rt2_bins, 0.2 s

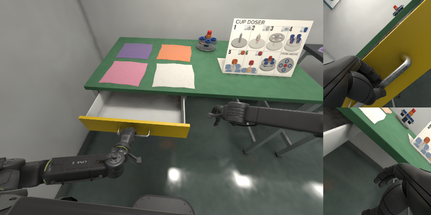R 514 -228 817, 0 0 -100, 99 -11 0, 54, tips 13 6 105, 20 73 105, 5 73 105, -9 34 55, -18 33 50. L 418 171 761, 50 0 -87, -87 1 -50, 1, tips 13 -31 104, 18 -45 105, 4 -45 105, -10 -47 102, -24 -45 92. Base. Head 5 50. Camera 131 6 1339, 64 6 -77, 9 -100 0

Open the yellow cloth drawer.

0 128 128 128 128 128 128 83 128 128 128 128 128 128 128 128 128 128 128 128 128 128 128 124 128 128 128 128 128 255 128 128 128 128 128 128 128 128 128 128 128 128 128 128 128 128 128 128 128 128
